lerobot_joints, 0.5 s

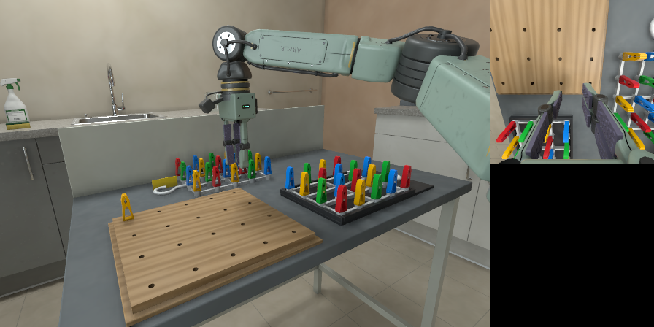R joints 26 108 -82 85 -72 100 -52, 747 171 126, 0 0 -100, 92 39 0, 34. Torso joints 544. Camera 146 228 281, 96 -11 -27, -13 -99 -4
{"j1.pos": 26.5, "j2.pos": 108.4, "j3.pos": -81.7, "j4.pos": 84.6, "j5.pos": -72.4, "j6.pos": 99.8, "j7.pos": -51.8, "grip.pos": 29, "t1.pos": 544.5}

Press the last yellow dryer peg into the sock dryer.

{"j1.pos": 10.6, "j2.pos": 109.2, "j3.pos": -84.5, "j4.pos": 77.9, "j5.pos": -72.3, "j6.pos": 99.1, "j7.pos": -43.3, "grip.pos": 29, "t1.pos": 544.5}
